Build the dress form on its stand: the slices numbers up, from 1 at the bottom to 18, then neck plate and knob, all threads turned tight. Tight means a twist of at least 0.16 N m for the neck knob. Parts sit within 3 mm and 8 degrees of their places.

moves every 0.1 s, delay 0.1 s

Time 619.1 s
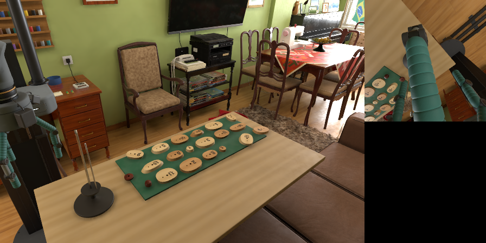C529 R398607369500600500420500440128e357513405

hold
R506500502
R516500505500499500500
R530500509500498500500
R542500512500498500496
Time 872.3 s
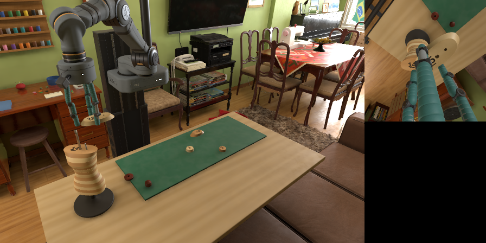C529 R418597419500600499588501547060e436523476

R473489479500538499500
R475497480500533499500
R480503483499525500500
R488509490499515500500
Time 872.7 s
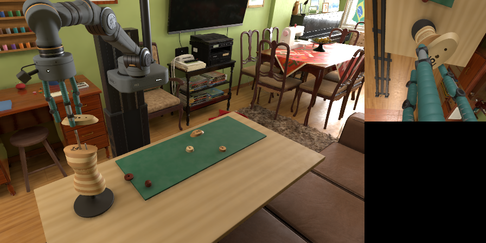C529 R407594410500600499600500499060e427529466

R495511495499507500500
R498508498
R499502499500501500500
R500500500
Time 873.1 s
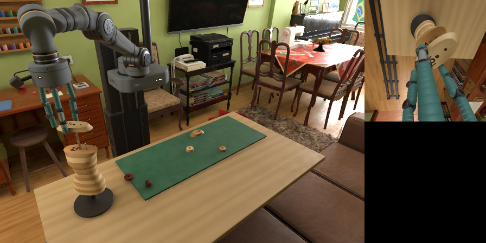C529 R406597409500600498600500492060e425532465

hold
hold
hold
hold
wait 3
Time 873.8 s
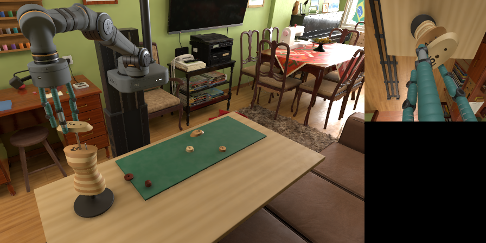C529 R406597409500600499600500492060e425532465

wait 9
R500503500
R500506500501499501500
R500508500
R500507500
R500504500
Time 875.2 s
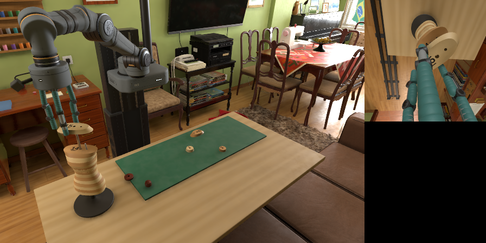C529 R406600409499600500600501493060e426533464

hold
hold
hold
hold
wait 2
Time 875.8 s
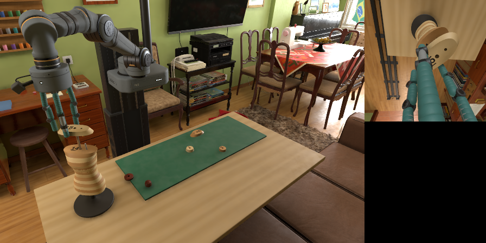C529 R406601409499600499600501493060e426533464

hold
R500507500
R500515500
R500521500
R500523500
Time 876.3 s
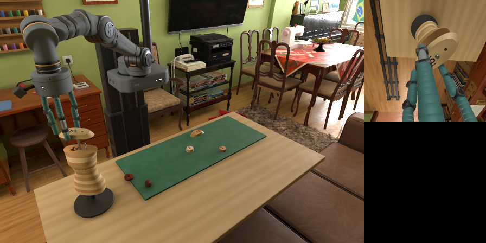C529 R406606409500600500600500493060e427535464

R500524500
R500523500e503512499
R499518500e502511499
R500512500500500500512e501508499
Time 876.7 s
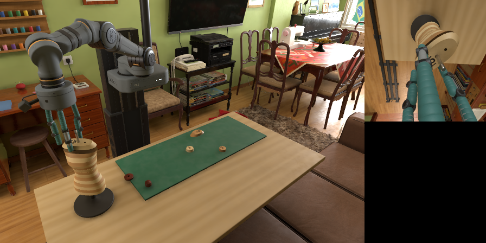C529 R406616409500600500600500493060e428540464

R500506500
R500503500
hold
hold
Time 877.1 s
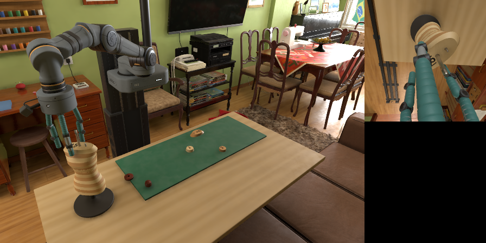C529 R406618409500600500600500493072e428541464

hold
R500490500
R500477500
R500462500
R503453502500498500500
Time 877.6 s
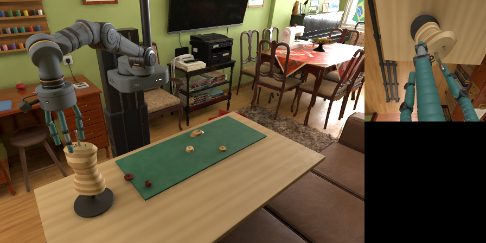C529 R406611409500600500600500493072e427537464

R519456510500490500500
R537468519500480500500
R552486525501473500500
R558503528501470500500
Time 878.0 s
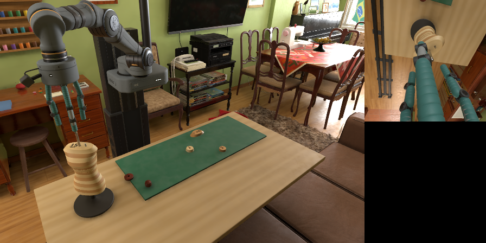C529 R416595414500600498599501513072e437525473

R558515527501469500500
R556519526501469500497
R556521526501469501500
R556521525501470501500
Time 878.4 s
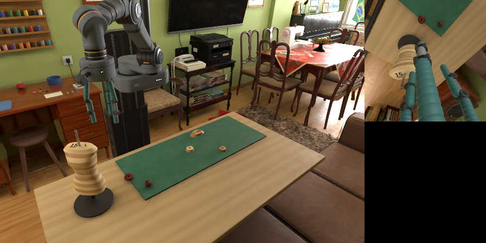C529 R441601427500600499582501557069e454519487

R557521525501470500500
R556521525501470500500
R556521525501470500500
R556521524501470500500
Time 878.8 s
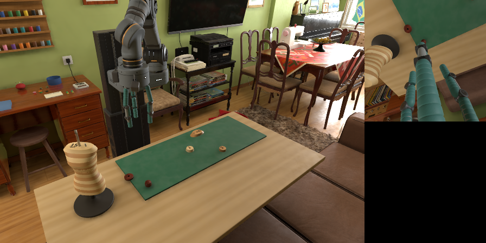C529 R465611439499600499547501588069e467517497

R556522524500470500500
R556522525500470499500
R555521526500470500500
R554521527500470500500e529507516
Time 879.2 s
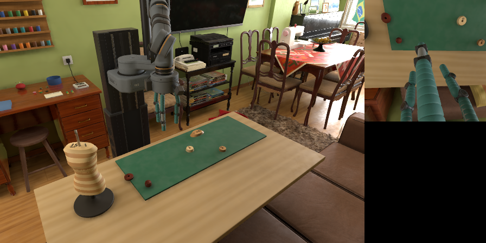C529 R489620452500600499503501600069e480519504

R552522531501469500500e529509516
R550522535501469499497
R546522540500469499500
R541521544500469500500
